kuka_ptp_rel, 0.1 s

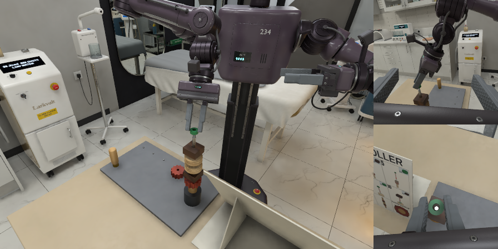R joints 121 40 -110 120 -71 -14 -13, 527 -131 1117, 57 2 -82, 2 -100 0, 23. L joints 43 62 -29 114 -43 47 -124, 449 84 1259, -4 -100 -7, -98 6 -21, 110. Torso joints 786. Base. Camera 1015 -24 1448, -81 -21 -54, -26 97 1

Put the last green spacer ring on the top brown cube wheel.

R: PTP_REL {A1 -0.67, A2 -0.07, A3 -0.37, A4 -0.02, A5 0.47, A6 -0.83, A7 -0.07}
R: GRIP(0.0)
